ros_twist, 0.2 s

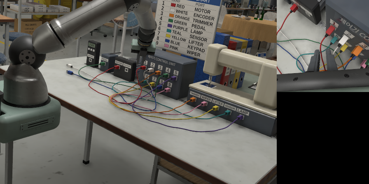R 708 53 953, 35 34 -87, 69 -72 0, 14. Base. Camera -615 -978 1364, 75 58 -32, 64 -76 14

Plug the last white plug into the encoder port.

twist: {linear: {x: 0.000, y: 0.000, z: 0.000}, angular: {x: 0.00, y: 0.00, z: 0.00}}
gripper: {position: 0.014}
cmd_vel: {linear: {x: 0.000, y: 0.016}, angular: {z: 0.00}}
